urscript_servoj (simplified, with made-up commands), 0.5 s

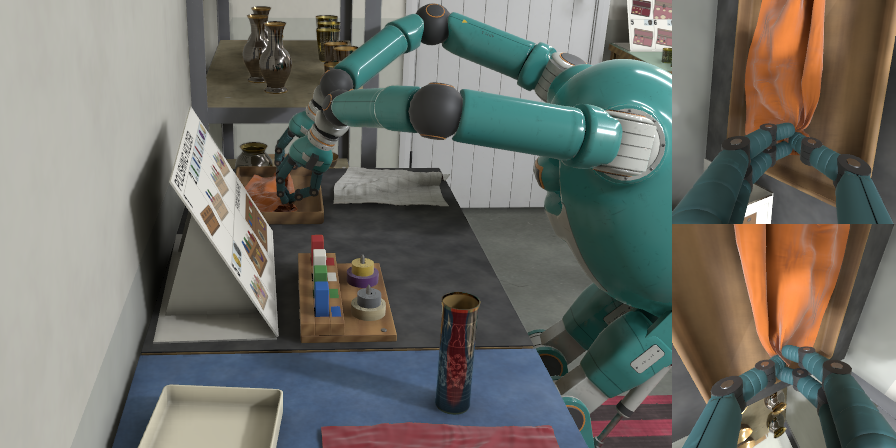R joints 136 53 -115 82 82 -58 57, 714 -196 48, 50 -18 -85, 86 16 48, 0, tips 0 -6 146, 12 6 148, -12 -2 144. L joints 128 40 -96 76 -99 55 -102, 694 -9 45, 49 -17 -85, -87 -16 -47, 0, tips 0 13 143, 12 3 143, -12 2 145. Torso joints 345. Base. Camera 525 1621 661, 4 -92 -38, -100 -4 1
right: servoj([2.3733, 0.9268, -2.0113, 1.4261, 1.4266, -1.0064, 0.9872])
right: rq_move(255)
right: set_thumb([0.000, -0.006, 0.146])
right: set_index([0.012, 0.006, 0.148])
right: set_middle([-0.012, -0.002, 0.144])
left: servoj([2.2311, 0.6952, -1.6738, 1.3318, -1.7322, 0.9574, -1.7795])
left: rq_move(255)
left: set_thumb([0.000, 0.013, 0.143])
left: set_index([0.012, 0.003, 0.143])
left: set_middle([-0.012, 0.002, 0.145])
set_torso([0.345])
set_base([0.000, 0.000, 0.0000])

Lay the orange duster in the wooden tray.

right: servoj([2.3634, 0.9526, -1.9903, 1.4463, 1.5001, -1.0408, 0.9336])
right: set_thumb([0.000, 0.019, 0.130])
right: set_index([0.012, -0.017, 0.136])
right: set_middle([-0.012, -0.014, 0.137])
left: servoj([2.2295, 0.6850, -1.6604, 1.3350, -1.6635, 1.0138, -1.8048])
left: set_thumb([0.000, -0.005, 0.134])
left: set_index([0.012, 0.015, 0.136])
left: set_middle([-0.012, 0.018, 0.136])
